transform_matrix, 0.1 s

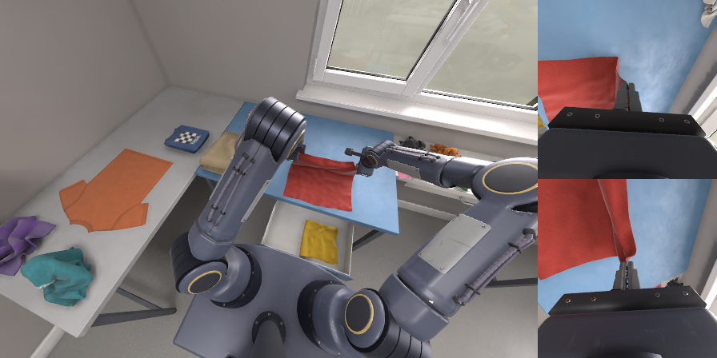R 640 -205 917, 48 0 -88, 88 0 48, 2. L 623 81 920, 49 -6 -87, 87 4 48, 2. Base. Camera 41 21 1555, 53 18 -83, 32 -95 0
right matrix: -0.002 0.877 0.481 0.640 1.000 0.000 0.004 -0.205 0.004 0.481 -0.877 0.917; gripper: 0.002
left matrix: -0.004 0.874 0.485 0.623 0.997 0.038 -0.060 0.081 -0.071 0.484 -0.872 0.920; gripper: 0.002
base: 0.000 0.000 0.000

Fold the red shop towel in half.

right matrix: -0.002 0.863 0.505 0.616 1.000 -0.006 0.014 -0.207 0.015 0.505 -0.863 0.911; gripper: 0.000
left matrix: -0.002 0.861 0.508 0.598 0.998 0.037 -0.059 0.079 -0.070 0.507 -0.859 0.914; gripper: 0.005
